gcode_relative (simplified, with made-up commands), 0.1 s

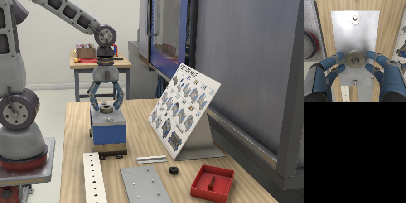R 610 -10 1002, 0 0 -100, 100 2 0, 54, tips 18 -35 146, 18 35 146, -18 35 146, -18 -35 146. Base. Camera 504 -1166 1353, 23 93 -28, 97 -23 2

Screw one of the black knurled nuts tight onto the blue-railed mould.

G91 G1 X-0.3 Y7.6 Z11.5 A0.0 B0.0 C0.0 S52.1
